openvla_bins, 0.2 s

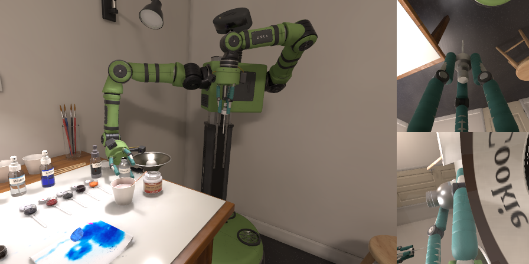R -245 132 734, 54 45 -72, -57 82 8, 54. L 97 -81 777, -6 97 23, 48 -17 86, 24. Camera 353, 5 -97 -23

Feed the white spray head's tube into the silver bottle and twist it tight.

128 130 128 128 128 128 130 128 128 128 128 128 128 0
